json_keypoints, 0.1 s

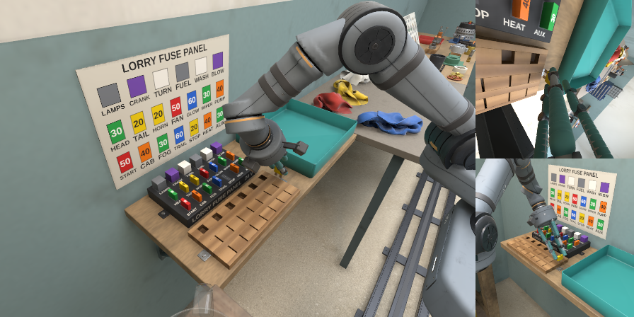R 545 -22 67, 1 -63 -78, 87 -37 31, 34. Base. Camera 265 519 542, 50 -62 -61, -76 -65 3
{"arm": {"points": [544.3, 53.0, 160.8, 521.7, -12.1, 58.9, 568.9, -32.4, 75.7]}, "base": [0.0, 0.0, 0.000]}

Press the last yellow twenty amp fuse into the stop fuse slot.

{"arm": {"points": [558.1, 67.4, 191.4, 537.9, 0.3, 91.3, 577.7, -17.0, 105.3]}, "base": [0.0, -0.2, 0.000]}
